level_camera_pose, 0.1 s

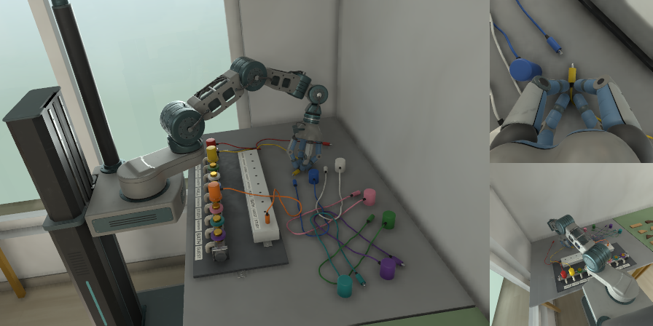R 136 770 1229, -26 91 -31, -11 29 95, 18, tips 0 -19 158, 20 0 157, 0 18 157, -18 0 157. Base. Camera 782, -5 52 85, 100 10 0
R534693557474591469489529595018t500500500i500500500m500500500r500500500 B500500500

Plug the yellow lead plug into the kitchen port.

R534693557473591469489529595010t500506500i495500500m500497501r503500501
